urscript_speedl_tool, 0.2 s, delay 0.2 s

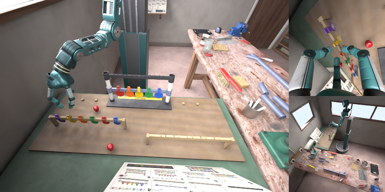R -356 454 400, -1 94 -34, 88 17 44, 31, tips 0 -23 153, 21 12 153, -20 12 153. Base. Camera 612, 0 71 71, 100 -1 0

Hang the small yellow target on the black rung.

speedl(in_tool([-0.001, 0.000, 0.002, -0.01, 0.01, 0.04]), a=5)
rq_move(202)
set_thumb([0.000, 0.000, 0.000])
set_index([0.000, 0.000, 0.000])
set_middle([0.000, 0.000, 0.000])
set_base([0.000, 0.000, 0.00])
